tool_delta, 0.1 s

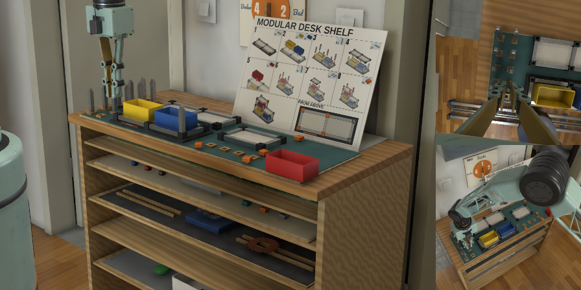R -304 478 1939, 0 100 0, 73 0 -69, 12. Camera 558, 0 32 95, 100 1 0

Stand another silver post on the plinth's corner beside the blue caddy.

R500500500500500500488
